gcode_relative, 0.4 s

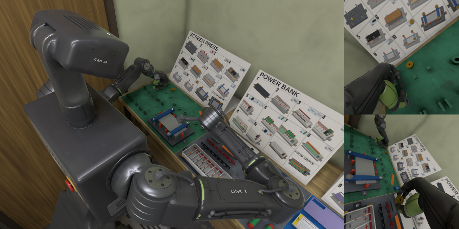R 466 -47 138, 17 -1 -98, 76 64 13, 18, tips 15 30 124, 24 63 125, 6 63 125, -10 43 56, -22 42 51. L 597 388 6, 0 0 -100, -100 9 0, 16, tips 17 -25 107, 17 -69 108, 6 -43 74, -10 -40 66, -21 -39 59. Base. Camera -83 -402 862, 49 50 -72, 72 -69 1

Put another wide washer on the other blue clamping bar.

T1 G91 G1 X0.0 Y0.0 Z0.0 A0.0 B0.0 C0.0 S3.4
T2 G91 G1 X0.4 Y-1.3 Z-1.5 A0.0 B0.0 C0.5 S4.3
T2 M100 (thumb) 0.8 -11.1 0.1
T2 M100 (index) 0.8 8.7 0.2
T2 M100 (middle) 0.0 -1.2 0.8
T2 M100 (ring) -0.9 -0.1 0.5
T2 M100 (little) -0.2 -0.1 1.6
